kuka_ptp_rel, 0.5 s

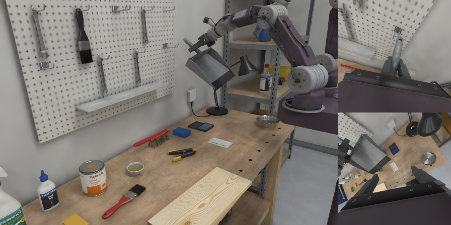R joints 12 -11 93 15 79 -172, 377 -190 597, 39 17 -91, -29 -91 -29, 110. L joints -22 34 68 -39 26 -124, 691 15 535, 85 -3 -53, 4 -99 13, 22. Torso joints 889. Camera -130 1231 710, 60 -72 -35, -78 -63 -3

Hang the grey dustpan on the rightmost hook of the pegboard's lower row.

R: PTP_REL {A1 0.08, A2 -0.30, A3 0.21, A4 0.04, A5 0.05, A6 -0.07}
L: PTP_REL {A1 1.98, A2 11.21, A3 -21.93, A4 15.24, A5 10.17, A6 -16.59}
L: GRIP(0.0)
